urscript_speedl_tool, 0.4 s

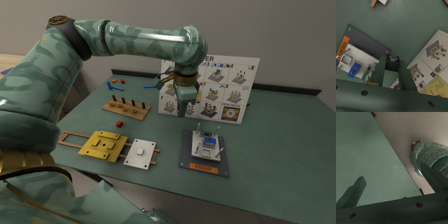R 438 247 -9, 0 100 1, -52 1 -85, 110. L 49 295 296, 0 100 0, -15 0 99, 25. Base. Head 29 46. Camera 445, 0 72 70, 100 0 0

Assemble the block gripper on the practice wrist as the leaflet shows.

speedl(in_tool([0.000, 0.000, 0.000, 0.00, 0.00, 0.00]), a=5) # right
rq_move(0) # right
speedl(in_tool([-0.069, -0.143, -0.050, 0.00, 0.01, -1.17]), a=5) # left
rq_move(255) # left
set_base([0.000, 0.000, 0.000])
set_head([0.00, 0.00])
